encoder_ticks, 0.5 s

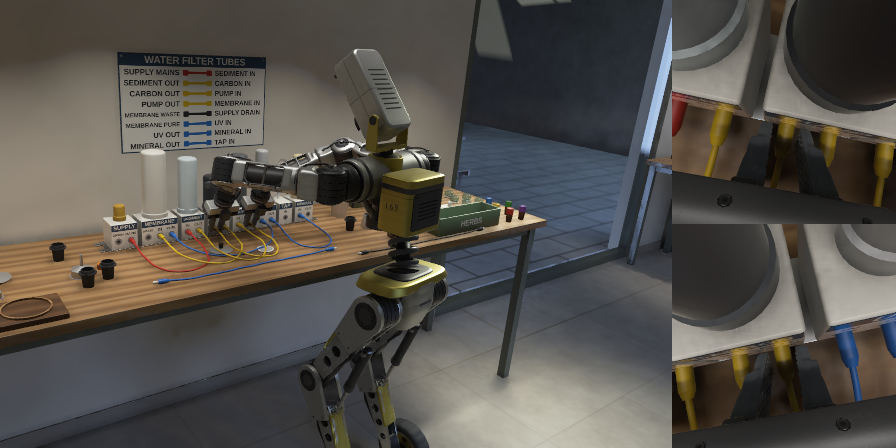R joints 92 -11 -122 53 -99 59 -97, 597 48 39, 48 -8 -88, -18 -98 0, 24. L joints 92 32 -114 76 -104 45 -136, 622 183 39, 47 -9 -88, -18 -98 0, 24. Torso joints 374. Base. Camera -1009 1350 727, 64 -70 -31, -72 -69 7
3099,1928,664,2647,925,2718,943,24,3092,2415,749,2914,868,2558,499,24,374,0,0,2048

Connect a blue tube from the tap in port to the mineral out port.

3116,1934,669,2671,927,2729,956,24,3143,2452,751,2997,849,2612,572,24,374,0,0,2048
